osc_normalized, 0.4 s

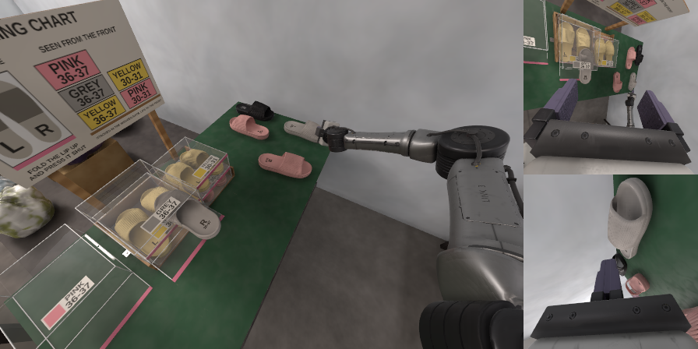R 602 -654 135, 76 -48 -44, -27 38 -88, 0. L 505 168 654, 55 -33 -76, 30 -77 56, 94. Base. Head -36 52. Camera 221 -44 658, 50 -36 -79, -59 -81 0

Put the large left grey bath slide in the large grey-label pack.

[-0.044, -0.416, -0.162, -0.206, 0.084, 0.047, 0.99, 0.000, 0.000, 0.000, 0.000, 0.000, 0.000, -1.00, 0.000, 0.000, 0.000, 0.000, 0.000]
